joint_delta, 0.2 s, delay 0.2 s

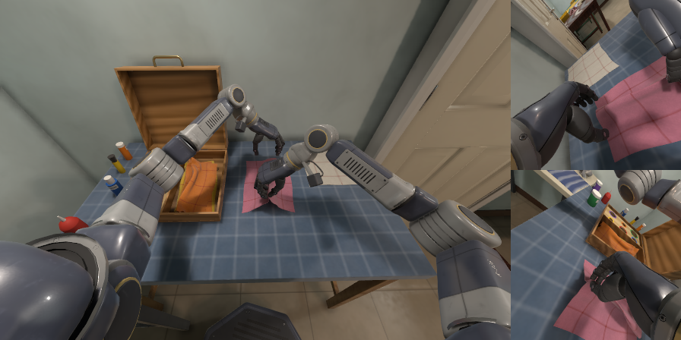R joints 15 74 -73 77 97 -76 -46, 453 62 69, -1 0 -100, -23 97 0, 0, tips 15 45 121, 20 59 124, 4 58 124, -13 56 122, -28 57 109. L joints 20 77 -57 46 88 -81 -56, 637 107 83, 0 -2 -100, -27 96 -2, 64, tips 15 -8 125, 21 -86 125, 4 -86 125, -13 -86 121, -27 -89 109. Torso joints 471. Base. Head 14 46. Camera 113 20 534, 67 17 -72, 25 -97 0

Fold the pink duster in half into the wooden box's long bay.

Rt501504499i500495499m500499499r500500500l500501500 L484495502464499506469513t500507500i500493500m500494500r501493500l500495498 B500500500
